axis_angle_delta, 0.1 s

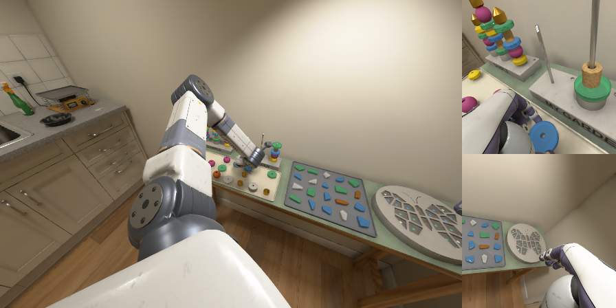R 477 31 424, 0 0 -100, 100 0 0, 96, tips 15 -12 123, 21 106 124, 4 106 125, -13 107 122, -28 104 102. L 449 568 19, 32 5 -95, 16 -99 0, 28, tips 15 -15 124, 15 -72 126, 6 -44 67, -10 -42 60, -21 -41 54. Base. Head 63 40. Camera 89 76 609, 35 68 -64, 89 -46 0

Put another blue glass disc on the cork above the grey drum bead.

right position: 0.0 0.0 0.0
left position: 0.1 0.0 1.6; rotation: -0.90 -0.02 0.43 0.1; gripper: 1.3; thumb: 0.0 -0.6 -0.1; index: 0.0 0.5 -0.1; middle: 0.0 0.0 0.0; ring: 0.0 0.0 0.0; little: 0.0 0.0 0.0
base: 0.0 0.0 0.0
head: -0.1 0.0
